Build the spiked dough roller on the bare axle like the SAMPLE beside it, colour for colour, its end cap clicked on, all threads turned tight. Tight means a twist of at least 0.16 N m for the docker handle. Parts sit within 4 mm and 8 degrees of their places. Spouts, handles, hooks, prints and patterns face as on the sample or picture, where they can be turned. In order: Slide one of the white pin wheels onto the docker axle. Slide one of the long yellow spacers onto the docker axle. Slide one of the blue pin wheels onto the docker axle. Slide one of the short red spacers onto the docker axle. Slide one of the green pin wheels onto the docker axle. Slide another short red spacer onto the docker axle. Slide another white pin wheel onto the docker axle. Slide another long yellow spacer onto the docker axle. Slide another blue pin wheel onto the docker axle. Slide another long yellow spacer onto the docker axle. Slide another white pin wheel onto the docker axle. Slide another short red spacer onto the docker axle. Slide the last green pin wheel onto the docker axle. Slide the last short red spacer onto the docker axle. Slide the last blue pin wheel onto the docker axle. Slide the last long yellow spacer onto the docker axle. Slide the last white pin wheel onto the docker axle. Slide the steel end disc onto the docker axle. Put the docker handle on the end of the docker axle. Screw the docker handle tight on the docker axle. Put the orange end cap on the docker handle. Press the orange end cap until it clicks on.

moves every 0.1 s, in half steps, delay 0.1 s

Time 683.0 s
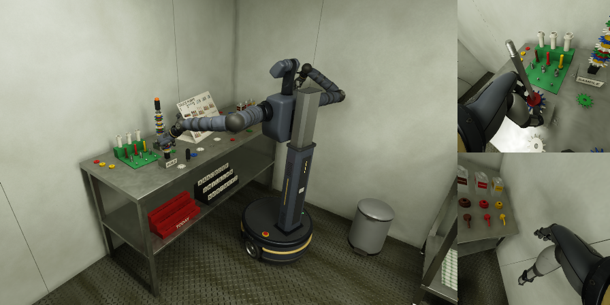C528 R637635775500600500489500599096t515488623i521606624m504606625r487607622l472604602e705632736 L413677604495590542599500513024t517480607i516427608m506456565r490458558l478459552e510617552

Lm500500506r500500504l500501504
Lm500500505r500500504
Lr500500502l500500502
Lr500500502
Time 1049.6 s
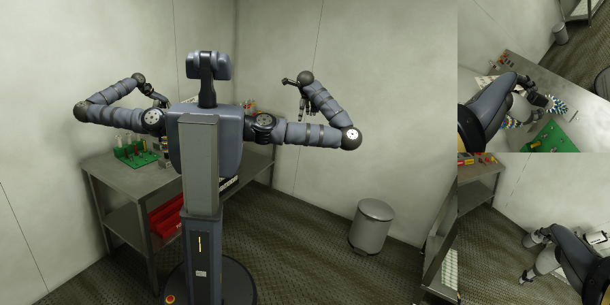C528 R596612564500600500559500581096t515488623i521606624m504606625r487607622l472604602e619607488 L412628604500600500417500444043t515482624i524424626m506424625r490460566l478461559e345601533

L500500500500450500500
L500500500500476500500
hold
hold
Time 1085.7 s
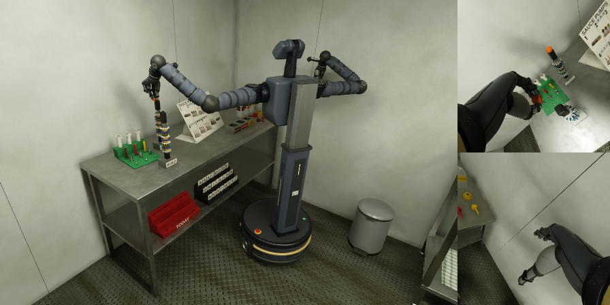C528 R667612759500600500515500599096t515488623i521606624m504606625r487607622l472604602e722607701 L404604605500600500566500425017t516468624i524436625m507436624r490457556l478458551e479604581

L510548478500508500500
L511550472500508500500
L510540478500506500500
L505524487500504500500
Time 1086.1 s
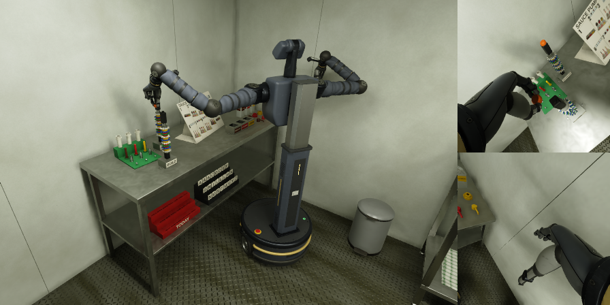C528 R667612759500600500515500599096t515488623i521606624m504606625r487607622l472604602e722607701 L406613600500600500562500421017t516468624i524436625m507436624r490457556l478458551e482609578

L504512493
hold
hold
L500500500
hold
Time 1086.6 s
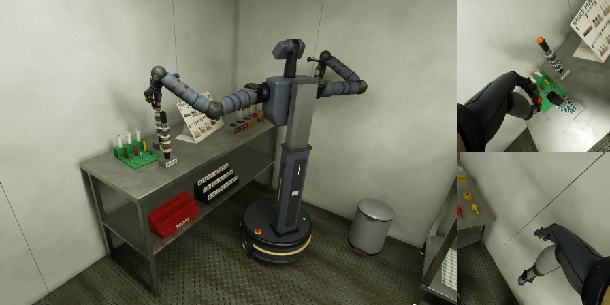C528 R667612759500600500515500599096t515488623i521606624m504606625r487607622l472604602e722607701 L407616599500600500561500421017t516468624i524436625m507436624r490457556l478458551e484611576

hold
hold
L516500510
L530502520
L530506518
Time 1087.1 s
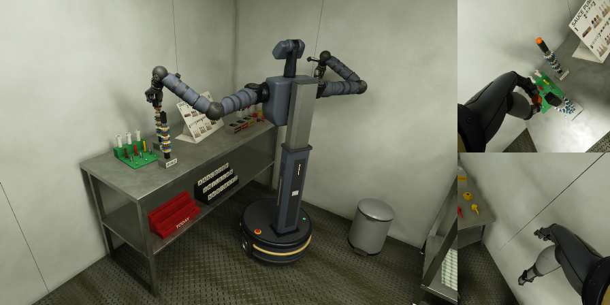C528 R667612759500600500515500599096t515488623i521606624m504606625r487607622l472604602e722607701 L409616601500600500561500421017t516468624i524436625m507436624r490457556l478458551e484612576

L525508515
L514510510
L503514505
L500514500
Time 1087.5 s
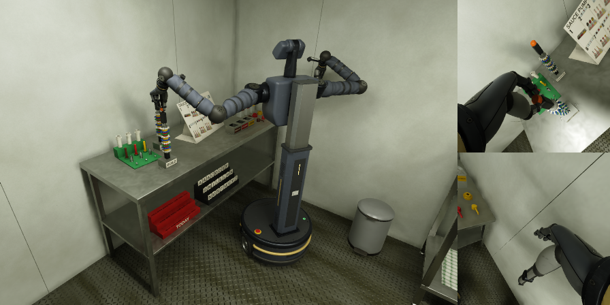C528 R667612759500600500515500599096t515488623i521606624m504606625r487607622l472604602e722607701 L413618603500600500561500421017t516468624i524436625m507436624r490457556l478458551e488615573

L500512498
L500508500
hold
hold
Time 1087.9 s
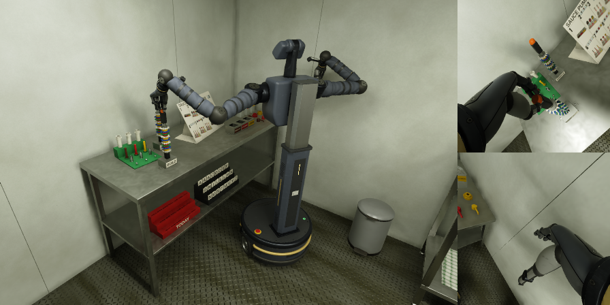C528 R667612759500600500515500599096t515488623i521606624m504606625r487607622l472604602e722607701 L413620603500600500561500421017t516468624i524436625m507436624r490457556l478458551e489616573

Lt503472488i497515495
hold
hold
L500502500
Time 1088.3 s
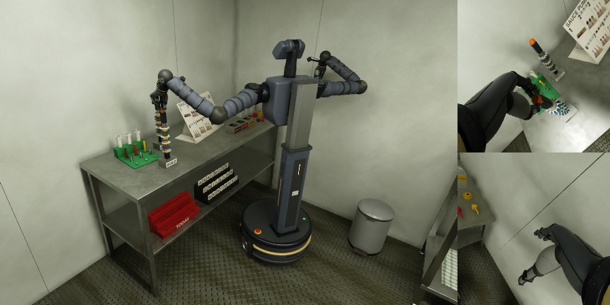C528 R667612759500600500515500599096t515488623i521606624m504606625r487607622l472604602e722607701 L413620603500600500561500421017t516468624i524436625m507436624r490457556l478458551e489616573

L500506500
L500510500
L500514498
L499518498
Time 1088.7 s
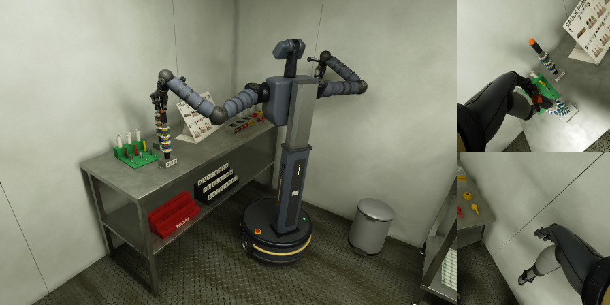C528 R667612759500600500515500599096t515488623i521606624m504606625r487607622l472604602e722607701 L413620604499600500561500421017t515468624i524436625m507436624r490457556l478458551e489617573

L497520497500500498500
L497524497t503470487i497516494
L497528497t504468486i498515495m498514494
L495530497t504467485m498515494
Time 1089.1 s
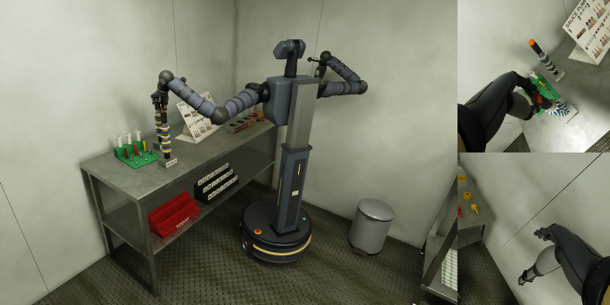C528 R668612759500600500515500599096t515488623i521606624m504606625r487607622l472604602e722607701 L414621604499600501561502421017t515469624i524436625m507436624r490457556l478458551e490617573

L493504496499500498500t505466484i498516494
Li497516495
Lt504467485
Lm501516493
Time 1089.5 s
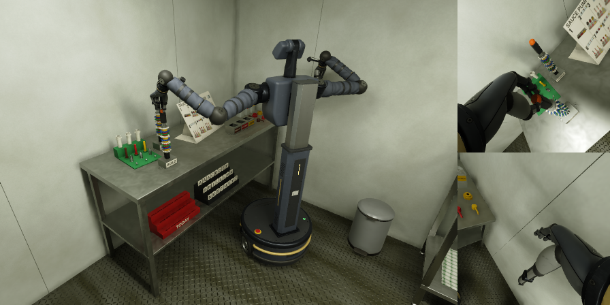C528 R667612759500600500515500599096t515488623i521606624m504606625r487607622l472604602e722607701 L413621604499600501561501420016t515467623i524436625m505436624r490457556l478458551e489617573

L502506499
hold
L497508497t504469486i497516494m499516493
L499512498t504470487i497515495
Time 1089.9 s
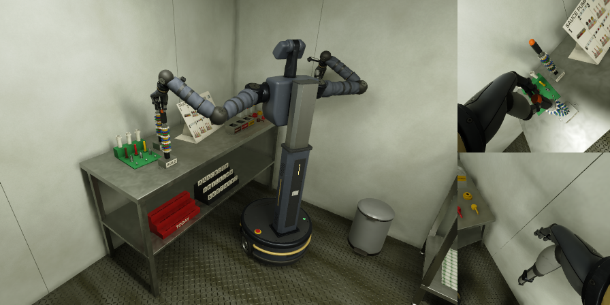C528 R667612759500600500515500599096t515488623i521606624m504606625r487607622l472604602e722607701 L413620604499600501561501421017t515467623i524436625m506435624r490457556l478458551e489617573

L499516498t504471488i497514495m499515494
L499518498
L497522497
L495526497
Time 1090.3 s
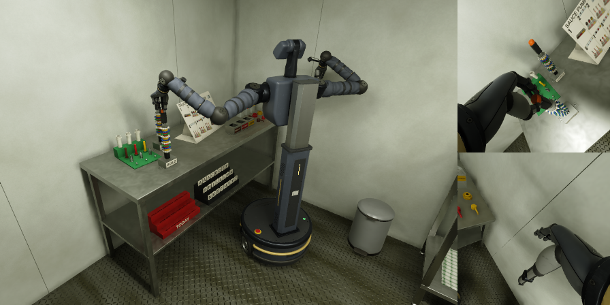C528 R668612759500600500515500599096t515488623i521606624m504606625r487607622l472604602e722607701 L414621604499600501560502420017t515468623i524436625m505436624r490457556l478458551e490617573

L495530497t504470487
L495534495t504468486i498515495
L494538492t504467485i497516495m500515494
L492542492m500516494
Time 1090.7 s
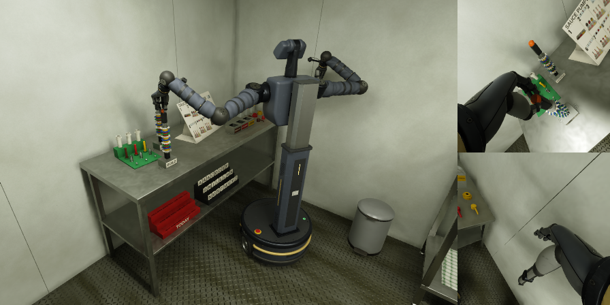C528 R668612759500600500515500599096t515488623i521606624m504606625r487607622l472604602e722607701 L414621604498600502560503420016t515468623i524436624m505436624r490457556l478458551e490618572

L492544492t504466484
L492548492
L490552491
L486510497500500498500t505465483i498517494m501516493
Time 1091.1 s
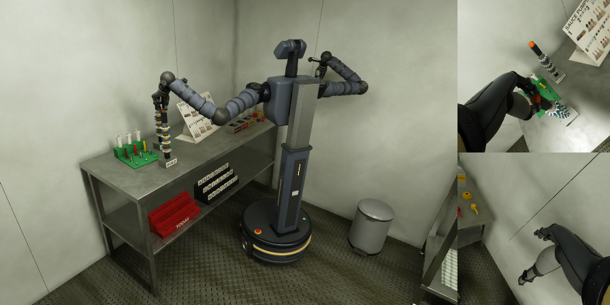C528 R669612759499600500515500599096t515488623i521606624m504606625r487607622l472604602e722607701 L414621605497600504560505420016t514468623i523436624m504436624r490457556l478458551e490619572

hold
hold
hold
hold
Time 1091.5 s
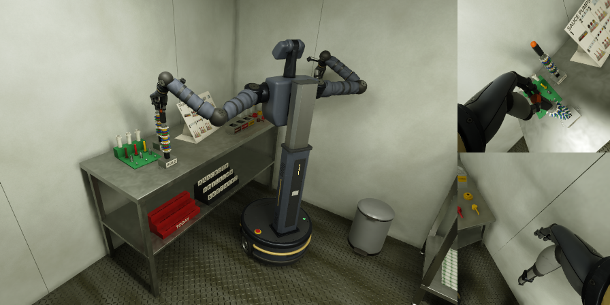C528 R667612759500600500515500599096t515488623i521606624m504606625r487607622l472604602e722607701 L413621604497600505560505420016t515467623i525436625m505436624r490457556l478458551e490618572

hold
L494504499500500500500t504469486i497515495m500515494
hold
hold
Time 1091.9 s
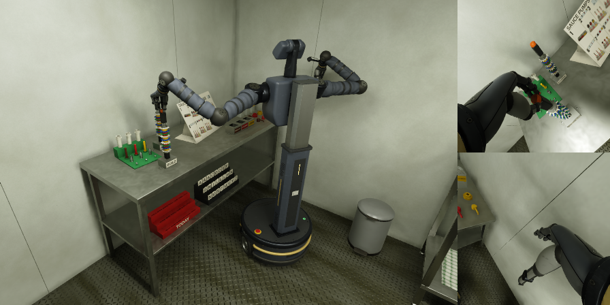C528 R667612759500600500515500599096t515488623i521606624m504606625r487607622l472604602e722607701 L413621604497600504560505420016t515467623i525436625m505436624r490457556l478458551e490618572

hold
hold
hold
hold
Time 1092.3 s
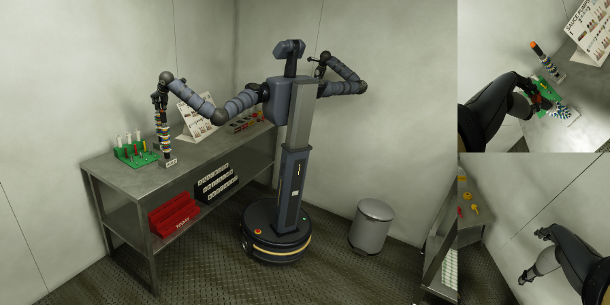C528 R667612759500600500515500599096t515488623i521606624m504606625r487607622l472604602e722607701 L413621604497600504560505420016t515467623i525436625m505436624r490457556l478458551e490618572

L498502500
hold
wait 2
L500500500
hold
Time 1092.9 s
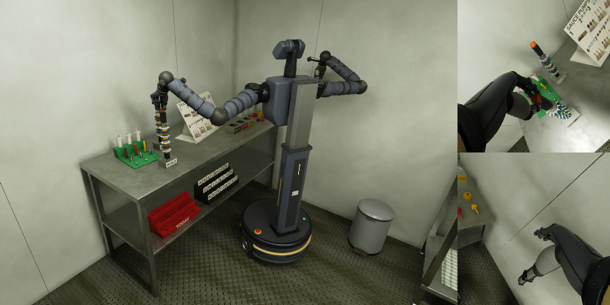C528 R667612759500600500515500599096t515488623i521606624m504606625r487607622l472604602e722607701 L413621605497600504560505420016t515467623i525436625m505436625r490457556l478458551e490618572

hold
hold
Lt503473489i497514496m500514495
Lt501488496i499506498m500506498
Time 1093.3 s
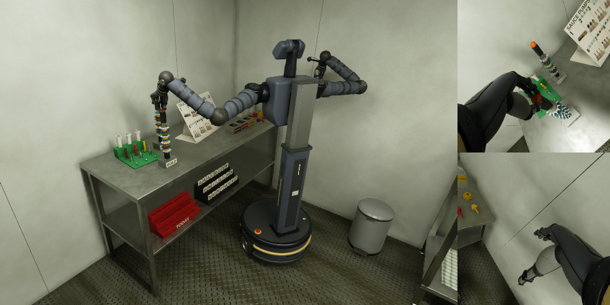C528 R667612759500600500515500599096t515488623i521606624m504606625r487607622l472604602e722607701 L413620605497600504560505420017t515467623i525436625m505436625r490457556l478458551e490618572

Lt500501500i500499500m500499500
Lt500502500i500498500m500498500
Lt500503500i500497500m500497500
Lt500503500i500496500m500496500
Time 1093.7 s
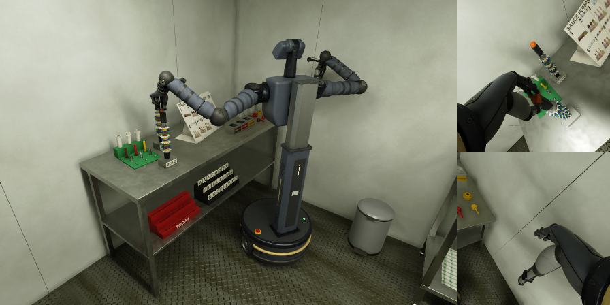C528 R667612759500600500515500599096t515488623i521606624m504606625r487607622l472604602e722607701 L413620604497600504560505420021t515470624i525434625m505433625r490457556l478458551e490618572

Lt500508500i500494500m501494500r500501504l500501501
Li499497500m501496500l501502505
Lm501499500r500502507l500501504
Lt500501501i499500500l500501503
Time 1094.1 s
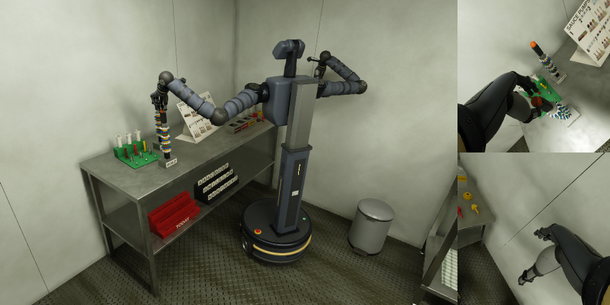C528 R667612759500600500515500599096t515488623i521606624m504606625r487607622l472604602e722607701 L413621605497600504560505420034t515477624i524429625m506428625r490458559l479460554e490618572

Lt500500501r500499503l500500502
Lr500500502
Lr500500502l500500502
Lr500501503
Lr500501501l500500502
Lr500501501
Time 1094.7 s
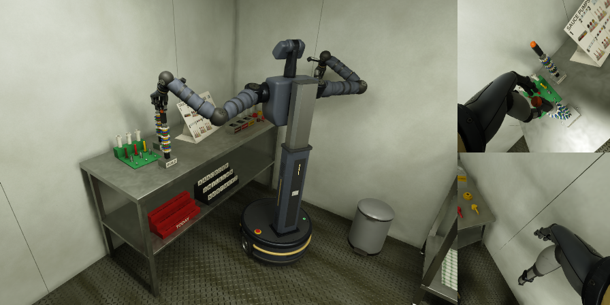C528 R667612759500600500515500599096t515488623i521606624m504606625r487607622l472604602e722607701 L413621605497600504560505420034t515477625i524429625m506429625r490459566l478460558e490618572

L500492498498500500500l501500501
L501482496
L500480494495500497500l501501501
L498482491493500494500
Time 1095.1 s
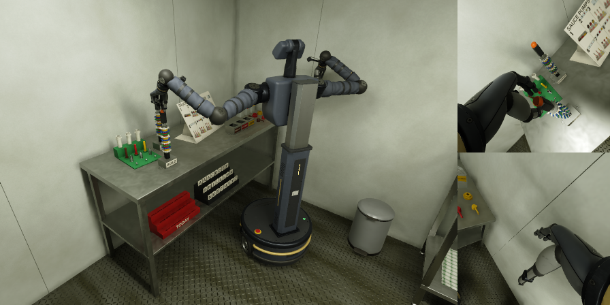C528 R667612759500600500515500599096t515488623i521606624m504606625r487607622l472604602e722607701 L413618604498600503560504420034t515477625i524429625m506429625r490460566l479460559e489617573

L500490494493500494500
hold
L500500500
hold
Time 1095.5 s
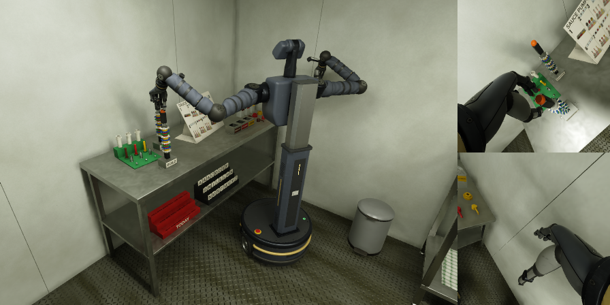C528 R667612759500600500515500599096t515488623i521606624m504606625r487607622l472604602e722607701 L413616602501600499560499420034t515477625i524429625m506429625r490460566l479461560e488613573

Lt500497500i500502500m500502500
Lt500495500i500504500m500504500
Lt500495500m500504500
Lt500495500i500504500m500504500
Lt500495500i500504500m500504500
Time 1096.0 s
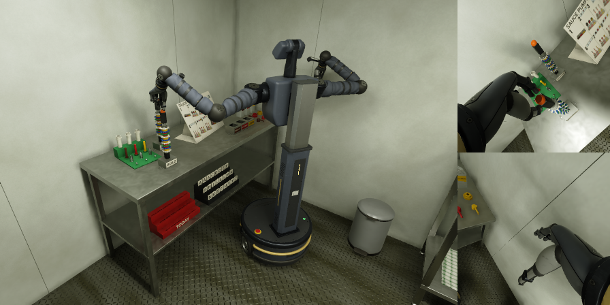C528 R667612759500600500515500599096t515488623i521606624m504606625r487607622l472604602e722607701 L413616603501600499560499420025t515473625i524433625m506433625r490460566l479461560e488613573

Lt500496500i500504500m500504500
Lt500496500i500504500m500504500
Lt500495500i500504500m500504500
Lt500495500i500504500m500504500
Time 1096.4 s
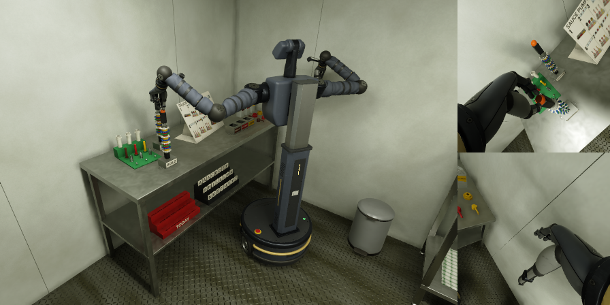C528 R667612759500600500515500599096t515488623i521606624m504606625r487607622l472604602e722607701 L413616603501600499560499420015t515468625i524437625m506438625r490460566l479461560e488613573

Lt500495500i500504500m500504500
Lt500495500i500504500m500504500
Lt500495500i500505500m500505500
Lt500495500i500505500m500505500
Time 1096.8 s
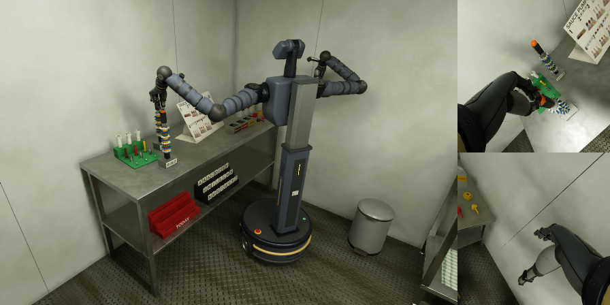C528 R667612759500600500515500599096t515488623i521606624m504606625r487607622l472604602e722607701 L413616603501600499560499420004t515462625i524442625m506443625r490460566l479461560e488613573

Lt500496500i500505500m500505500
Li500505500m500505500
Lt500492497i499503499m500503499r500499499l500500499
Lt502477490i497510496m499509495r500500498l500500498
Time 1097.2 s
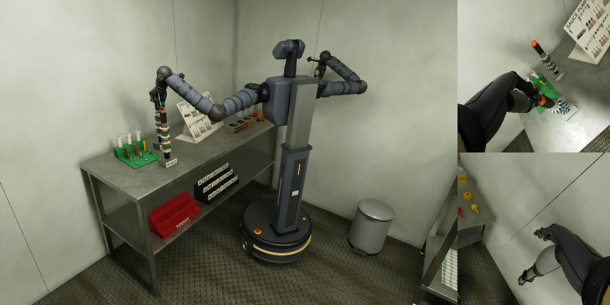C528 R667612759500600500515500599096t515488623i521606624m504606625r487607622l472604602e722607701 L413616603501600499560499420000t515458625i524448626m506448626r490460566l479461560e488613573

Lt504468483i496514492m499514491r500500497l501500497
Lt502478490i498511495m499509494r500500497l501499497
Lt502488495i499507497m501505497r500500497
L500502500t500499499i500502499m501499500r500500497l500500497
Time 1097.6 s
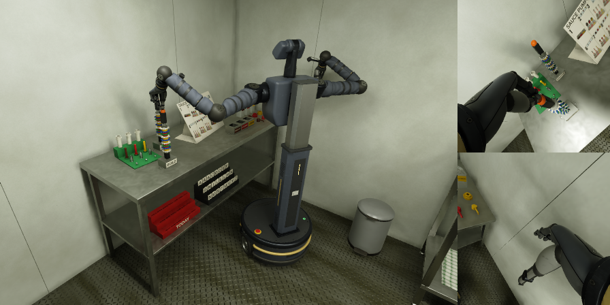C528 R667612759500600500515500599096t515488623i521606624m504606625r487607622l472604602e722607701 L413616603501600499560499420000t515452623i524448625m504450624r490460563l479461556e488613573

L500508500t500501500i499500500m501499501r500500497l500500498
L500510500i500501500r500500497l500500498
L500514500t500495498i500502500m500502500r499499499l500499499
L499518498t502479490i498510496m499510495r499498500l500499500
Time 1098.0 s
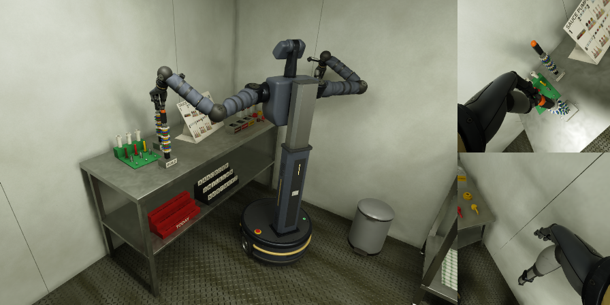C528 R667612759500600500515500599096t515488623i521606624m504606625r487607622l472604602e722607701 L413617603500600499560500420000t515455624i524448625m506448625r491460560l479460554e488614573

L497522497t505465480i496516492m498516490r500498500l500499500
L495526497t506462476i495518490m499517488r500499498l500499499
R494498499 L495528495l500499498
L496532493i498519490m498516489r500499497
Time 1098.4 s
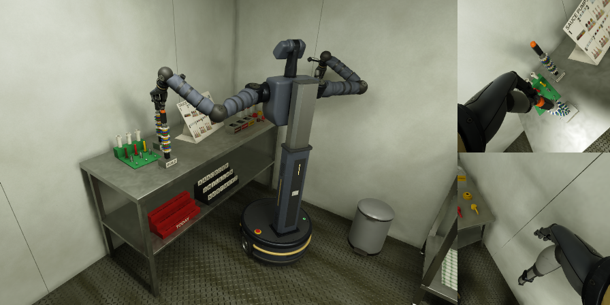C528 R668612759500600500515500599096t515488623i521606624m504606625r487607622l472604602e722607701 L413617604499600500560500420000t514452622i521450624m506450624r490458559l478459553e488614573

L494536492t507466478i497517491l500499498
L494540492
L494544490t507466478
R488496497 L488508497500500498500r499499499
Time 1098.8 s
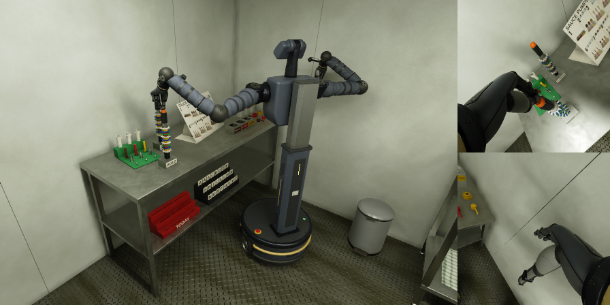C528 R668612759500600500515500599096t515488623i521606624m504606625r487607622l472604602e722607701 L414617604498600501560502420000t514451622i522451623m506450623r490458556l478458551e488615573

hold
hold
hold
hold
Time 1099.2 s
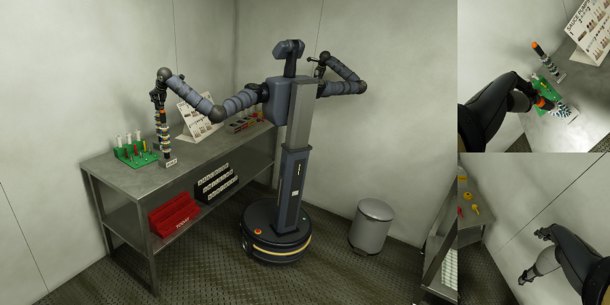C528 R667612759500600500515500599096t515488623i521606624m504606625r487607622l472604602e722607701 L412617604499600502560502420000t514450622i522450624m506450623r490457556l478458551e488614573

hold
hold
L499488498t505470481i497514493m499513492
L506466500t502492494i501498500m499497499r500501502l500501501
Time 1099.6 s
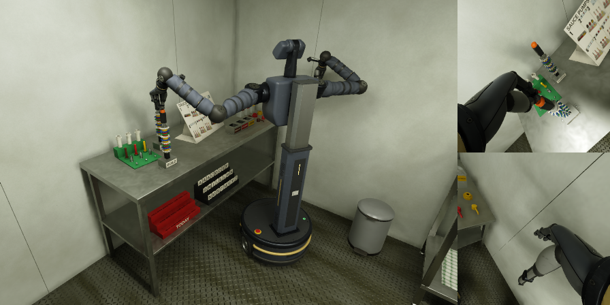C528 R667612759500600500515500599096t515488623i521606624m504606625r487607622l472604602e722607701 L413617604499600501560501420000t514450622i523450624m506450624r490457556l478458551e488615573

L525452508t500525502i503477503m499481502r500502507l501501504
L548452514t499538503i504468502m499468503r500502506l501503508e520484485
L564458516t498539503i502476501m500472503e538482473
L570466518t499525500i499484499m501481500r500500502
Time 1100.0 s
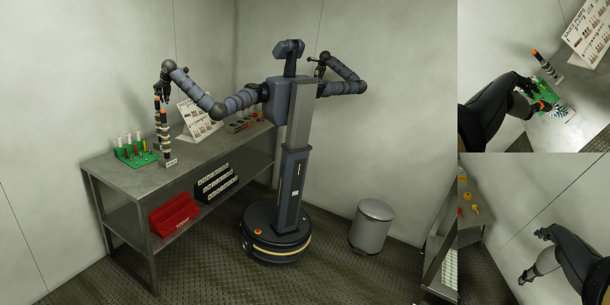C528 R667612759500600500515500599096t515488623i521606624m504606625r487607622l472604602e722607701 L420607606499600501560501420035t514475624i526425627m505427626r490459562l479460556e489611572

L560474515r500500502l500500502
L542482513
L521490507t501501501m500499500r500500502
Li499500500
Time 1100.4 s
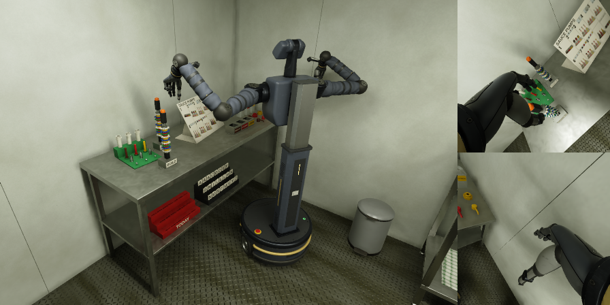C528 R667612759500600500515500599096t515488623i521606624m504606625r487607622l472604602e722607701 L431602609499600501560501420062t514492623i525415626m506414626r490459564l478461559e495610568

L500500500t501499501i499501499m501501500r500500502
Lr500501501
hold
hold
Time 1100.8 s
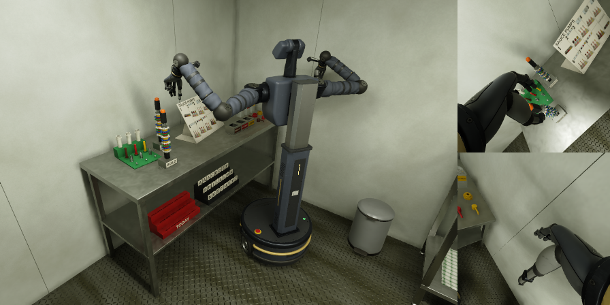C528 R667612759500600500515500599096t515488623i521606624m504606625r487607622l472604602e722607701 L432602609499600501560501420061t515491624i524416625m506415626r490460566l478461560e495610568

hold
hold
hold
hold
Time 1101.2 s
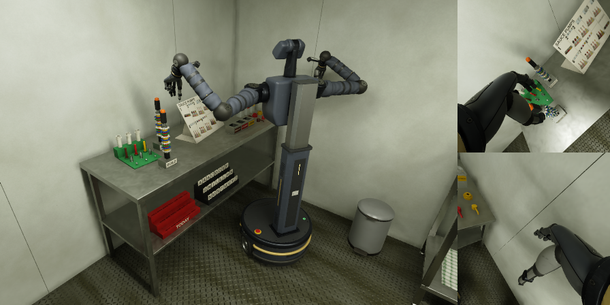C528 R667612759500600500515500599096t515488623i521606624m504606625r487607622l472604602e722607701 L432602609499600501560501420060t515491624i524416625m507415626r490460566l478461560e495610568

done
